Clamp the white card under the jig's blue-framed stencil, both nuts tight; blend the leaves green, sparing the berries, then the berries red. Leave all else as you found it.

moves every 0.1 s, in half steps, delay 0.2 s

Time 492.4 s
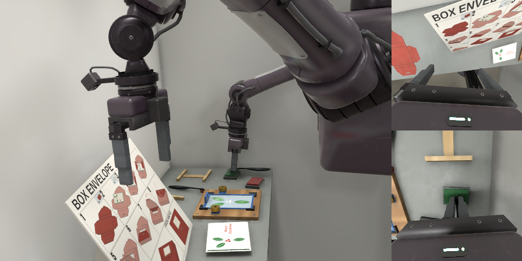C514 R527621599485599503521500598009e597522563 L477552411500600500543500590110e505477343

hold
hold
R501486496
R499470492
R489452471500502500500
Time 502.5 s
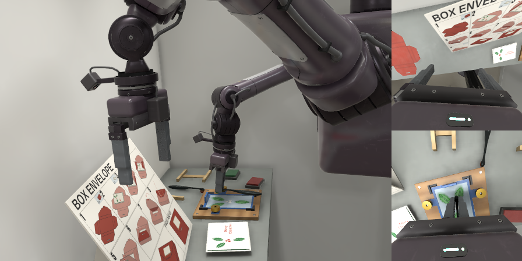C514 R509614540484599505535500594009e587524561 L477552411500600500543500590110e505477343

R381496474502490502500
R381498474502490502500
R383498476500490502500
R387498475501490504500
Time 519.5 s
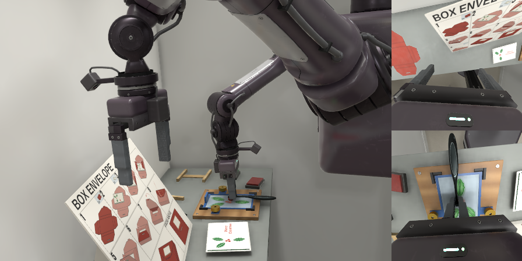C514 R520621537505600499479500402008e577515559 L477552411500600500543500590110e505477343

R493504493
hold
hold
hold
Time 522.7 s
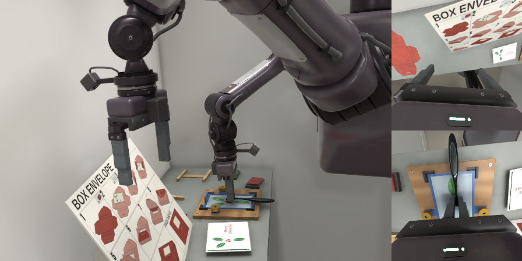C514 R520621533505600499479500402008e575515558 L476552411500600500543500590110e505477343

R509502517
R507502521
R505502519
R502502514
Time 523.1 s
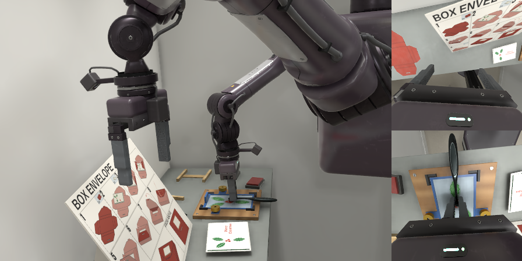C514 R521621534505600499479500402008e577515559 L476552411500600500543500590110e505477343

R497502509
R492502503
R489502496
R486502490
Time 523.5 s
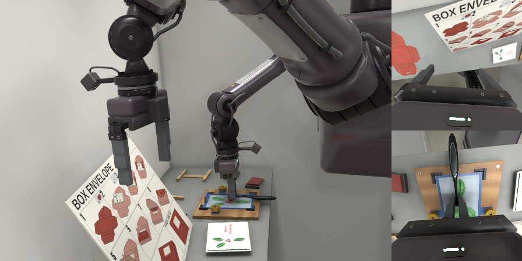C514 R521621538505600499479500402008e577515559 L477552411500600500543500590110e505477343

R488502490
R493502491
R499502492
R504502489
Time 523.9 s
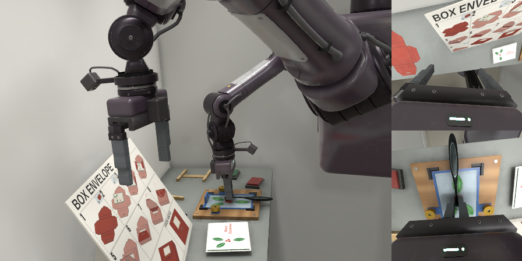C514 R518621536506600499479500402008e574515558 L476552411500600500543500590110e505477343

R512502488
R516502487
R517502489
R513502494
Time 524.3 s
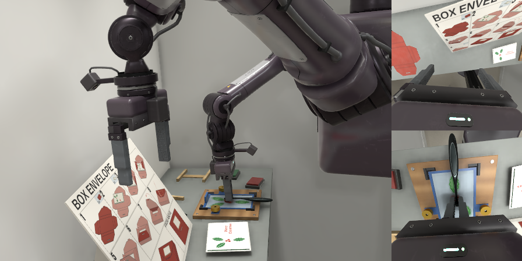C514 R519621534505600499479500402008e575515558 L476552411500600500543500590110e505477343

R512502502
R511502508
R508502515
R507502519
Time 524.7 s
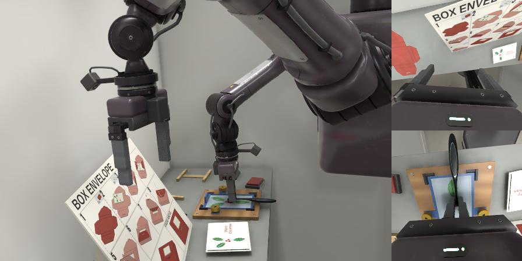C514 R521621533505600499479500402008e576515559 L476552411500600500543500590110e505477343

R505502519e498494498
R501502516
R497502509
R492502503
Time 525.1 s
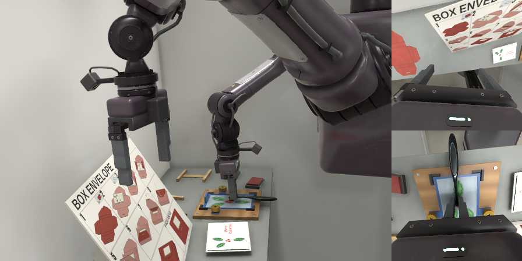C514 R521621537506600499479500402008e577514559 L477552411500600500543500590110e505477343

R487502496
R487502492
R493502493
hold
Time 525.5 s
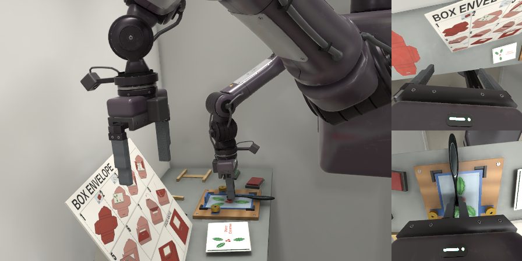C514 R520621537506600499479500402008e576514559 L477552411500600500543500590110e505477343

hold
R502488500
R502470500500502500500
R499450504500516500500
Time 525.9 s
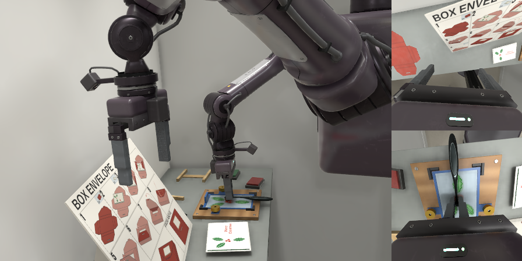C514 R518621537506600499479500402008e575514558 L476552411500600500543500590110e505477343

R493440509500536500500
R488458514500558500500
R483486521500576502500
R482500525500584502500
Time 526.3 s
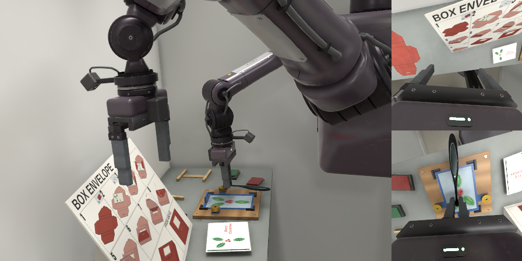C514 R517611538505600498461500408008e578511559 L477552411500600500543500590110e505477343

R480500525500584502500e496508499
R481498523500584500500e491508497
R481498521502584500500e489512498
R481498523502584502500e494512499
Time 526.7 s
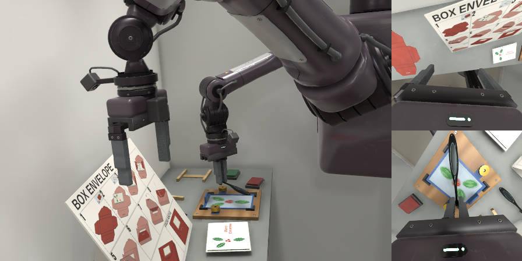C514 R513611544502600496414500449008e578513559 L476552411500600500543500590110e505477343

R481500523502584502500e491510497
R482500525500584500500
R482498525500584500500
R482498525502584500500
